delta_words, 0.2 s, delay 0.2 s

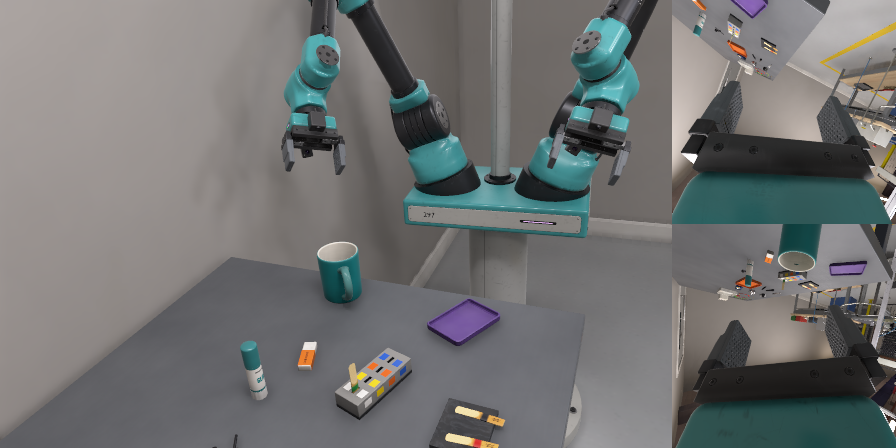R -85 356 1038, 4 63 -77, 92 29 28, 94. L 394 374 911, -47 60 -65, 88 27 -39, 94. Camera 587, -5 43 90, 99 12 0

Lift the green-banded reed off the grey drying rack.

R tipnear 2 ccw 25 tipleft 31 L right 0 tipnear 23 cw 29 tipright 32
